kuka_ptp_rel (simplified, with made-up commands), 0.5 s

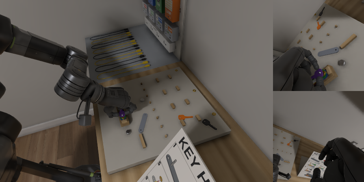R joints 134 7 -68 91 -82 113 -93, 299 45 563, 0 0 -100, 100 0 0, 11, tips 18 29 106, 17 65 108, 6 44 74, -10 40 66, -21 39 60. L joints 31 32 -57 127 7 -110 67, 368 155 65, -5 15 -99, -97 -23 1, 9, tips 17 -30 106, 19 -63 108, 7 -45 62, -10 -43 56, -22 -42 51. Torso joints 377. Base. Camera 472 -204 533, -8 71 -70, 99 -1 -12

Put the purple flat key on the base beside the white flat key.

R: GRIP(11.2)
L: PTP_REL {A1 -4.04, A2 3.31, A3 2.88, A4 1.87, A5 0.60, A6 7.66, A7 2.88}
L: GRIP(0.0)
